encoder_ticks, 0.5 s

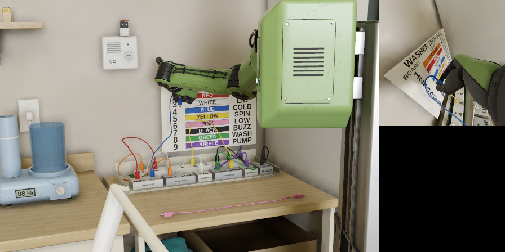R joints 18 65 63 -88 147, 364 -810 288, 33 -71 -62, -90 -43 1, 2, tips 15 34 125, 16 58 126, 7 44 67, -10 42 59. Torso joints 821. Base. Camera 190 1037 542, 8 -98 -19, -100 -7 -1
2252,2789,2764,1051,3717,2,15,34,125,16,58,126,7,44,67,-10,42,59,821,0,0,2048

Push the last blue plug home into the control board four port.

2254,2789,2766,1047,3715,0,17,42,123,17,51,124,7,44,66,-10,42,59,762,0,0,2048
